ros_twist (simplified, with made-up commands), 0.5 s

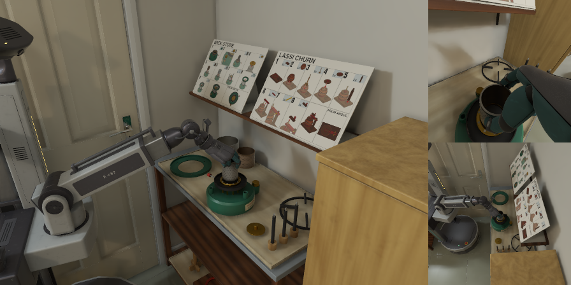R 704 -42 209, 37 31 -88, 64 -77 0, 60, tips 15 8 123, 24 83 123, 6 83 123, -8 29 65, -16 30 56. Base. Camera 290 -1097 845, 28 86 -43, 95 -33 -3

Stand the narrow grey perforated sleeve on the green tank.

twist: {linear: {x: 0.000, y: -0.001, z: -0.035}, angular: {x: 0.01, y: 0.02, z: 0.00}}
gripper: {position: 0.045}
thumb: {thumb_x: 0.000, thumb_y: 0.000, thumb_z: 0.000}
index: {index_x: 0.000, index_y: 0.000, index_z: 0.000}
middle: {middle_x: 0.000, middle_y: 0.000, middle_z: 0.000}
ring: {ring_x: 0.000, ring_y: 0.000, ring_z: 0.000}
little: {little_x: 0.000, little_y: 0.000, little_z: 0.000}
cmd_vel: {linear: {x: 0.000, y: 0.000}, angular: {z: 0.000}}
